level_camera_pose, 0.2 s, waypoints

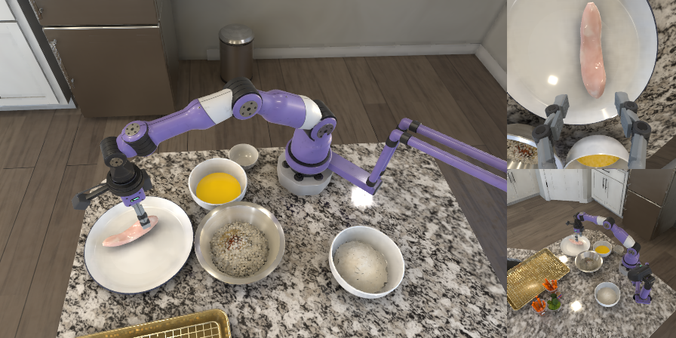R -229 686 407, 1 100 1, -54 0 84, 54. Camera 1688, 3 79 62, 100 -4 0
R443671352501600501446500584054

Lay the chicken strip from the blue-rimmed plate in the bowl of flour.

R442673352500600500447500584054
